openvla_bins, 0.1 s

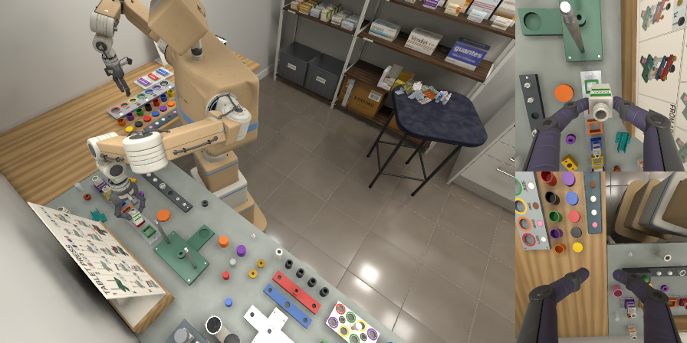R -633 -381 1234, -4 60 80, 73 56 -39, 32, tips 0 -25 146, 0 24 146. L -458 156 964, -2 74 67, -63 52 -58, 25, tips 0 21 146, 0 -21 146. Base. Camera 1081, 4 -60 -80

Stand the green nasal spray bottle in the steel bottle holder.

128 128 128 128 128 128 64 128 128 128 128 128 128 126 138 146 128 128 128 20 128 128 128 128 128 128 128 128 128
